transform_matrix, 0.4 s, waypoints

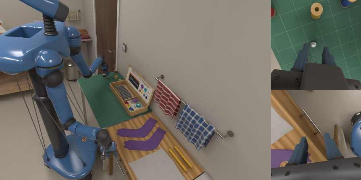R 439 -409 92, 26 0 -97, -97 1 -26, 40. L 308 666 68, 34 -2 -94, -4 -100 0, 35. Base. Camera 468 -1004 1108, 9 79 -60, 99 -4 10
right matrix: -0.008 -0.966 0.260 0.439 -1.000 0.008 0.000 -0.409 -0.002 -0.260 -0.966 0.092; gripper: 0.040
left matrix: 0.939 -0.036 0.342 0.308 -0.033 -0.999 -0.016 0.666 0.342 0.004 -0.940 0.068; gripper: 0.035
base: 0.000 0.000 0.000

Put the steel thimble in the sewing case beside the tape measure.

right matrix: -0.008 -0.966 0.260 0.439 -1.000 0.008 0.000 -0.410 -0.002 -0.260 -0.966 0.092
left matrix: 0.940 -0.034 0.340 0.313 -0.031 -0.999 -0.014 0.672 0.341 0.002 -0.940 0.021
